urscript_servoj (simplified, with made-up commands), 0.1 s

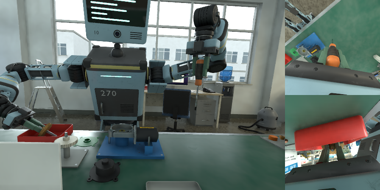R joints 93 91 -91 115 -36 59 -101, 342 -317 50, -5 84 -54, -100 -6 0, 21. L joints 151 64 -89 103 113 -115 -1, 430 362 329, -1 -1 -100, 72 69 -1, 29. Torso joints 375. Base. Camera 995 108 318, -99 5 -15, 5 100 4
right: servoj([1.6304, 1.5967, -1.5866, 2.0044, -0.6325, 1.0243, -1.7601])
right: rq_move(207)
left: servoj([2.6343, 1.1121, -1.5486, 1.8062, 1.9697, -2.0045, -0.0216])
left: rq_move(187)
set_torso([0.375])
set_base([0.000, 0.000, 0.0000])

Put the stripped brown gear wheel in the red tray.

right: servoj([1.6303, 1.5963, -1.5867, 2.0035, -0.6319, 1.0249, -1.7612])
right: rq_move(158)
left: rq_move(254)
set_base([0.000, 0.000, 0.0001])
